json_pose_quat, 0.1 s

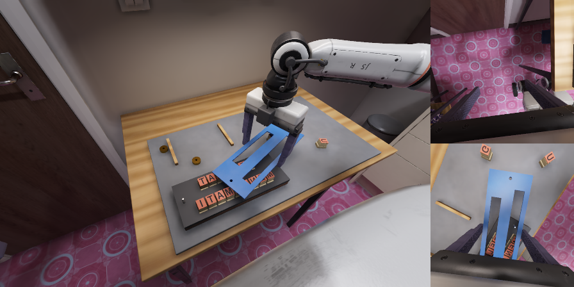R 378 -295 85, -3 0 -100, -94 -34 3, 108. L 350 330 140, 0 0 -100, 1 -100 0, 128. Base. Head -25 47. Camera 142 -34 461, 62 -29 -73, -42 -91 0
{"right": {"position": [0.378, -0.295, 0.085], "rotation": [0.009, 0.818, -0.574, -0.010], "gripper": 0.108}, "left": {"position": [0.350, 0.330, 0.140], "rotation": [0.000, 1.000, 0.003, -0.001], "gripper": 0.128}, "base": [0.000, 0.000, 0.000], "head": [-0.438, 0.820]}

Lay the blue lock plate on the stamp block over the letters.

{"right": {"position": [0.367, -0.254, 0.085], "rotation": [0.008, 0.782, -0.623, -0.007], "gripper": 0.098}, "head": [-0.436, 0.820]}
